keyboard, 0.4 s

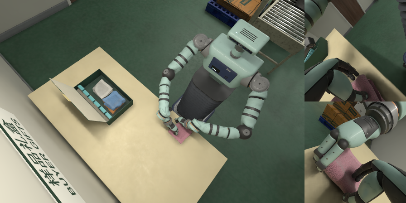R 239 1227 323, 5 100 -5, 72 -7 -69, 38, tips 12 14 104, 18 65 105, 3 65 105. L 302 1225 375, 5 100 -5, 72 -7 -69, 39, tips 13 -14 105, 18 -65 106, 3 -65 105. Base. Camera 1257, 7 91 41, 100 -7 0

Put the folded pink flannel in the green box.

R> f2 L> f3
